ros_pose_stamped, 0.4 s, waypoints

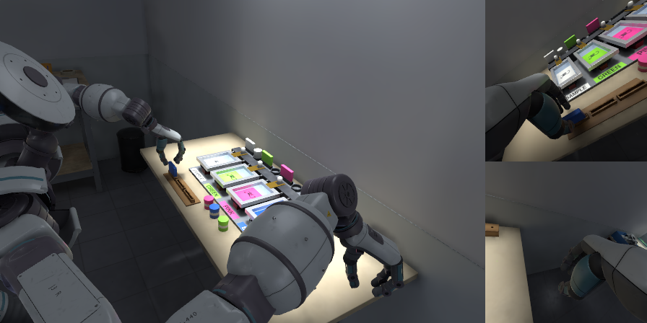R 724 -615 1035, 0 0 -100, 72 -70 0, 26, tips 21 35 153, 34 81 154, 9 81 154. L 598 293 948, 0 0 -100, -100 2 0, 27, tips 21 -34 153, 30 -82 155, 6 -82 155. Base. Camera 190 -933 1616, 47 75 -46, 86 -51 4
right_pose: {position: {x: 0.7240, y: -0.6151, z: 1.0354}, orientation: {x: -0.921, y: -0.389, z: -0.001, w: 0.001}}
right_gripper: {position: 0.0259}
right_thumb: {thumb_x: 0.0206, thumb_y: 0.0347, thumb_z: 0.1532}
right_index: {index_x: 0.0337, index_y: 0.0810, index_z: 0.1541}
right_middle: {middle_x: 0.0088, middle_y: 0.0811, middle_z: 0.1541}
left_pose: {position: {x: 0.5982, y: 0.2933, z: 0.9484}, orientation: {x: -0.701, y: 0.713, z: 0.001, w: 0.002}}
left_gripper: {position: 0.0274}
left_thumb: {thumb_x: 0.0213, thumb_y: -0.0340, thumb_z: 0.1531}
left_index: {index_x: 0.0298, index_y: -0.0816, index_z: 0.1545}
left_middle: {middle_x: 0.0061, middle_y: -0.0820, middle_z: 0.1548}
base: {forward: 0.0000, left: 0.0000, turn_left: 0.000}

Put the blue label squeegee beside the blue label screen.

right_pose: {position: {x: 0.7239, y: -0.6154, z: 1.0357}, orientation: {x: -0.920, y: -0.392, z: 0.000, w: 0.000}}
right_gripper: {position: 0.0270}
right_thumb: {thumb_x: 0.0208, thumb_y: 0.0348, thumb_z: 0.1532}
right_index: {index_x: 0.0337, index_y: 0.0809, index_z: 0.1541}
right_middle: {middle_x: 0.0088, middle_y: 0.0815, middle_z: 0.1541}
left_pose: {position: {x: 0.6016, y: 0.2913, z: 0.9224}, orientation: {x: -0.701, y: 0.713, z: 0.001, w: 0.002}}
left_gripper: {position: 0.0285}
left_thumb: {thumb_x: 0.0213, thumb_y: -0.0336, thumb_z: 0.1531}
left_index: {index_x: 0.0297, index_y: -0.0819, index_z: 0.1550}
base: {forward: 0.0000, left: 0.0001, turn_left: 0.000}
